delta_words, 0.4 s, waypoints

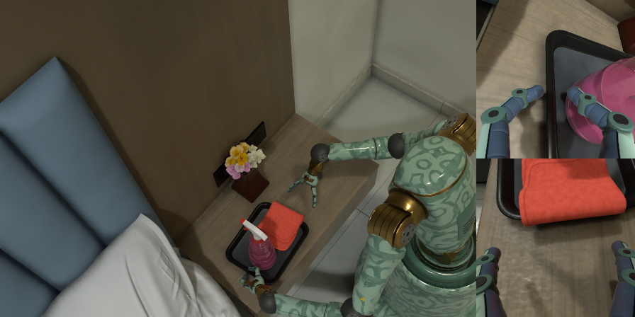R -1 1701 805, -41 75 -53, -79 0 61, 83, tips 0 -50 96, 0 49 97. L -185 1709 557, -44 57 70, 59 -41 70, 18, tips 0 15 96, 0 -14 96. Camera 1768, -11 86 49, 99 12 0

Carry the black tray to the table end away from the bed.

R left 7 down 12 near 3 ccw 1 L right 1 down 4 tipaway 2 ccw 2 tipright 1 open 1i500499500
